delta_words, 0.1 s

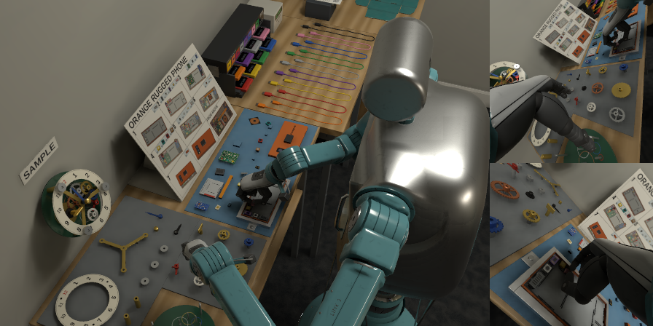R 12 1237 984, 0 100 0, -96 0 28, 0, tips 18 35 106, 19 56 107, 6 44 66. L -111 1103 668, 0 100 0, 50 0 -87, 96, tips 15 12 123, 21 -106 124, 4 -106 125. Base. Camera 1253, -1 73 68, 100 1 0

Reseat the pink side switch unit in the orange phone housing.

R left 5 up 11 away 3 cw 5t500503498i500497498m500500498 L right 0 B500500500
